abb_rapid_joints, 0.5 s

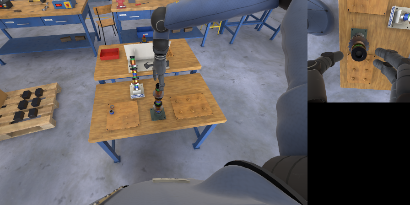R joints 105 35 -113 112 -72 6 165, 709 -159 355, 1 1 -100, 100 0 1, 72, tips 0 -48 175, 15 47 177, -15 47 177. Torso joints 893. Base. Head -11 52. Camera 132 -20 930, 60 -11 -80, -18 -98 0
MoveAbsJ [105.4,35.4,-113.1,111.8,-72.2,5.9,165.0], vmax, fine, tool0;
g_MoveTo 72.3;
Set_thumb [0.0,-47.6,175.0];
Set_index [15.2,47.4,177.1];
Set_middle [-15.2,47.0,177.4];
Set_torso [892.6];
Set_base [0.0,0.0,0.0];
Set_head [-10.6,52.3];

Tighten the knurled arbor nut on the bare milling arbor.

MoveAbsJ [113.4,35.0,-114.6,112.7,-72.6,13.1,165.7], vmax, fine, tool0;
g_MoveTo 75.2;
Set_thumb [0.0,-50.0,176.9];
Set_index [15.2,48.5,178.3];
Set_middle [-15.2,47.9,178.4];
Set_torso [891.3];
Set_base [0.0,0.1,0.0];
